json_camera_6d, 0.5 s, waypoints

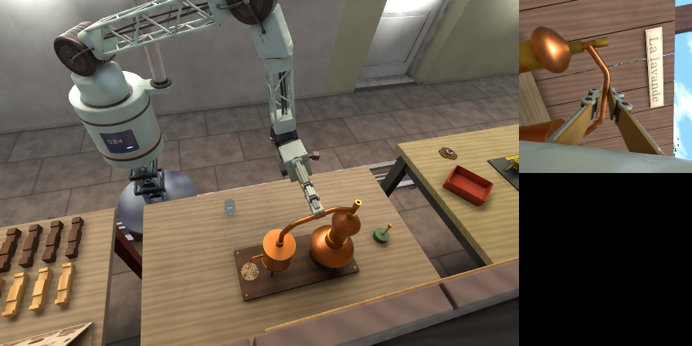R 170 107 779, 23 73 -65, -29 -59 -76, 15. Base. Camera 1027, 5 -63 -78
{"arm": {"position": [0.170, 0.107, 0.779], "rotation": [0.932, -0.356, -0.075, -0.285, -0.587, -0.758], "gripper": 0.015}, "base": [0.000, 0.000, 0.000]}

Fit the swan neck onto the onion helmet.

{"arm": {"position": [0.170, 0.107, 0.779], "rotation": [0.932, -0.356, -0.075, -0.285, -0.587, -0.758], "gripper": 0.038}, "base": [0.000, 0.000, 0.000]}
